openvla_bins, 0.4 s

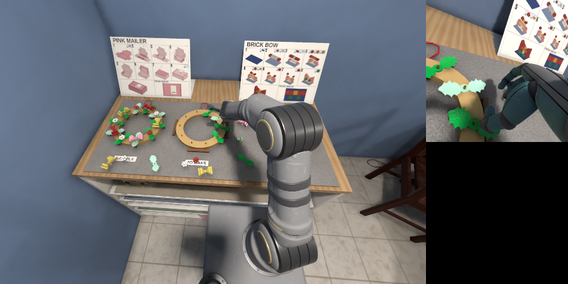R 66 -111 799, -23 41 88, 58 -67 46, 22, tips 13 15 91, 14 63 91, 6 37 62. Base. Camera 1503, 0 -58 -81

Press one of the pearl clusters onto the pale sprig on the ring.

136 140 121 138 86 112 72 128 128 128 128 128 128 128 128 128 128 128 128
